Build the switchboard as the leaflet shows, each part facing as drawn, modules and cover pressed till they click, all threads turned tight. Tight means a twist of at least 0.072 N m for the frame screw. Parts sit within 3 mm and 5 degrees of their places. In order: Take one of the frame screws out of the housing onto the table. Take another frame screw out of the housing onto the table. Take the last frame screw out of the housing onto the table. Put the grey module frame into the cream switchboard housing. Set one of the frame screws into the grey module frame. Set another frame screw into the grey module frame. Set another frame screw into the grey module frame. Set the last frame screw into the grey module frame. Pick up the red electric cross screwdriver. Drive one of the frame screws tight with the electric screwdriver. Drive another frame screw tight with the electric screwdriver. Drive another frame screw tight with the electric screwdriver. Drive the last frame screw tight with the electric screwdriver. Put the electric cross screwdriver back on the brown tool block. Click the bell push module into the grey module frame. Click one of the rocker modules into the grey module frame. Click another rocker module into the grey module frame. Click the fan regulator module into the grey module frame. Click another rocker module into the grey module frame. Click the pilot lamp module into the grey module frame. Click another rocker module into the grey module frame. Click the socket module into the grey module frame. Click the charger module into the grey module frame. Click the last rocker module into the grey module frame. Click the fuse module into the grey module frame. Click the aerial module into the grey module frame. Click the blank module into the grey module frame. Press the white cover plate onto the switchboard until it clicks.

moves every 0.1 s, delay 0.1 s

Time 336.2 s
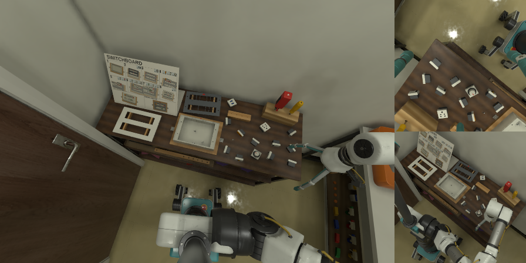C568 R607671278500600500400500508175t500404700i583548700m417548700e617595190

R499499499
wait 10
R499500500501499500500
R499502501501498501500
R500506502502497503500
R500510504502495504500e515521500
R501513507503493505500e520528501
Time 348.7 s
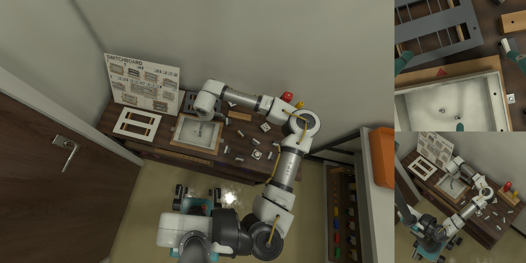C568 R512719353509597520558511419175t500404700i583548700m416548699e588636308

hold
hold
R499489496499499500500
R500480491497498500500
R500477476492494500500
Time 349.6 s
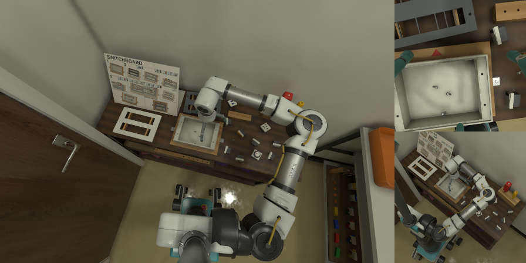C568 R513712340508599509566502425175t500404700i583548700m416548699e591633306

R502514426479485502500e515519495
R502514440481487503500
R501513456485489502500
R500508474490494502500
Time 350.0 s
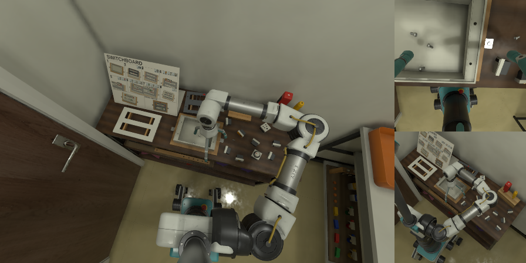C568 R514716315506599487578487439175t500404700i583548700m416548699e595639305

R499504488495497501500
hold
hold
R499499499
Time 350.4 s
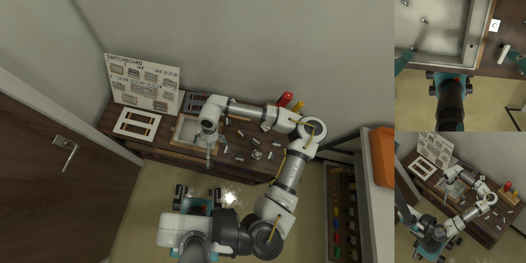C568 R514718308505598479582484445175t500404700i583548700m416548699e596642304

hold
R499503499
R499511499
R499517499500500499500
R499518499
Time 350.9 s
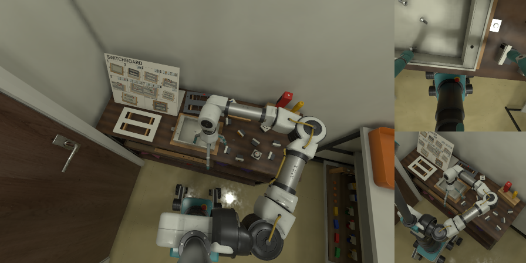C568 R514720308506598479582483445175t500404700i583548700m416548699e596643305

R499514499
R499510499
R500506500
R499504501
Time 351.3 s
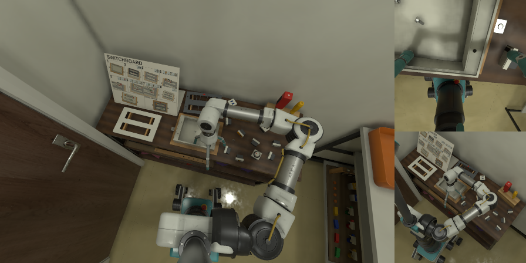C568 R514725308506598479582483445175t500404700i583548700m416548699e596645305

R500502502
R499502504
R500501505
R500501505
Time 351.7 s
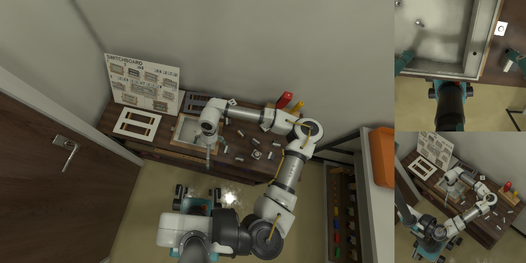C568 R514726309505598479582484445175t500404700i583548700m416548699e596646305

R501501504
R501501503t500499500
R500497501
R499491499t500498500
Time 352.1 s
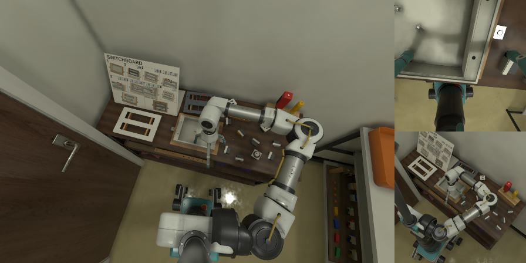C568 R514726310505598479582484445175t500404700i583548700m416548699e596646305

R498485498
R498479498t500500499
R498481498t500501500
hold
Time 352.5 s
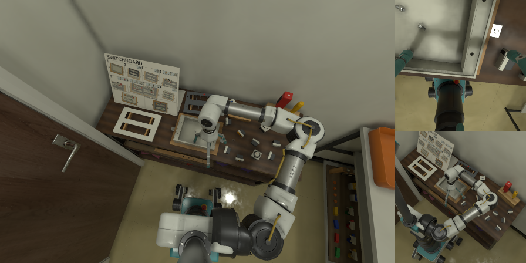C568 R514721310506598479582483445175t500403699i583548700m416548699e596644305

R499495499
hold
hold
R498505496
R496512493
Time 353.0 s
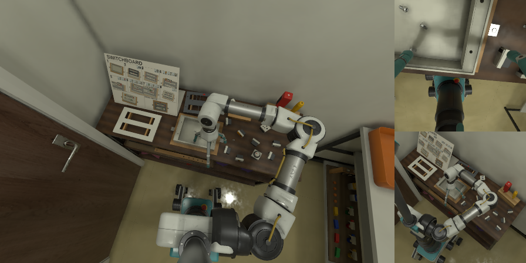C568 R514719310506598479582483445175t500403700i583548700m416548699e596643305

R496516492
R497515494500499501500e501506500
R498511497
R499508498
